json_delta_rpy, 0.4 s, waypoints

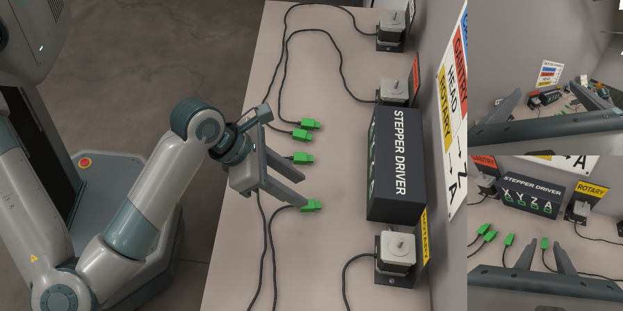R 659 -259 66, 65 9 -76, 14 -99 1, 44. L 635 301 332, 63 -77 -7, -68 -59 44, 128. Camera 637 -783 870, -11 59 -80, 99 13 -3

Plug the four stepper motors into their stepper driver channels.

{"right": {"position": {"x": 16.3, "y": 0.4, "z": -46.7}}, "left": {"position": {"x": -0.1, "y": 0.0, "z": 0.1}, "rotation": {"roll": 0.0, "pitch": -0.1, "yaw": 0.0}}}
